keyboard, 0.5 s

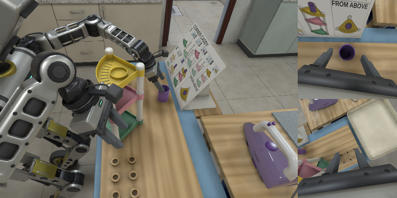R -53 389 255, 50 87 -5, -9 0 -100, 44. L 88 608 693, 52 85 -4, -7 -1 -100, 82. Camera 726, 3 72 69, 100 -4 0

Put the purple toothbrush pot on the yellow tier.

L> d8 f32 s1 l1
